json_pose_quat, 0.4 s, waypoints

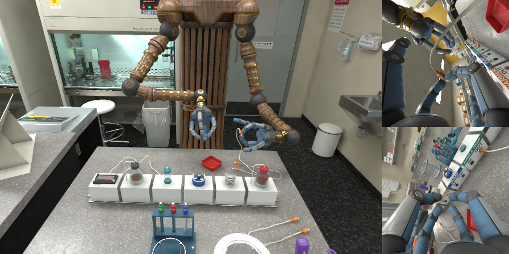R 619 -15 213, 90 7 -44, -44 28 -85, 30, tips 0 -25 179, 25 0 179, 0 25 179, -25 0 179. L 623 175 230, 11 -99 10, -19 -12 -97, 7, tips 0 13 162, 116 0 177, 0 -13 162, -115 0 177. Base. Camera 1657 -65 812, -88 -2 -47, -3 100 2
{"right": {"position": [0.619, -0.015, 0.213], "rotation": [0.441, -0.525, 0.666, -0.294], "gripper": 0.030, "thumb": [0.000, -0.025, 0.179], "index": [0.025, 0.000, 0.179], "middle": [0.000, 0.025, 0.179], "ring": [-0.025, 0.000, 0.179]}, "left": {"position": [0.623, 0.175, 0.230], "rotation": [0.036, 0.105, -0.661, 0.742], "gripper": 0.007, "thumb": [0.000, 0.013, 0.162], "index": [0.116, 0.000, 0.177], "middle": [0.000, -0.013, 0.162], "ring": [-0.115, 0.000, 0.177]}, "base": [0.000, 0.000, 0.000]}

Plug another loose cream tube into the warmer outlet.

{"right": {"position": [0.605, 0.032, 0.224], "rotation": [0.498, -0.535, 0.644, -0.226]}, "left": {"position": [0.624, 0.176, 0.230], "rotation": [0.036, 0.105, -0.660, 0.743], "gripper": 0.000, "thumb": [0.000, 0.006, 0.156], "middle": [0.000, -0.002, 0.153]}}
